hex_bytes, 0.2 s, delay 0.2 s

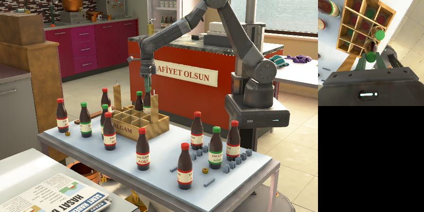R -63 504 1639, 0 100 0, 21 0 98, 28. Base. Camera 724, -1 34 94, 100 2 0

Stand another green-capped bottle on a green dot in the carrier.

7FC801893800800800FFF800800800
